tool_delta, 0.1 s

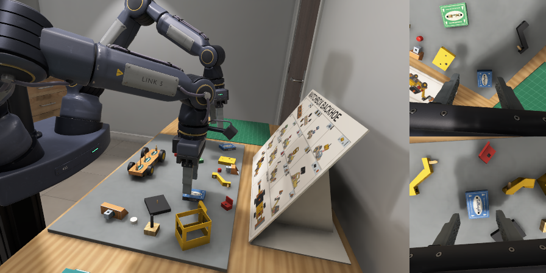R -14 317 531, 0 100 0, -16 0 -99, 60. L 59 251 825, 14 99 -3, -28 7 96, 61. Base. Camera 369, 2 35 94, 100 -7 0

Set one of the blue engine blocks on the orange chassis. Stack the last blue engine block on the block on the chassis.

R500500500500500500500 L463513517496508492500
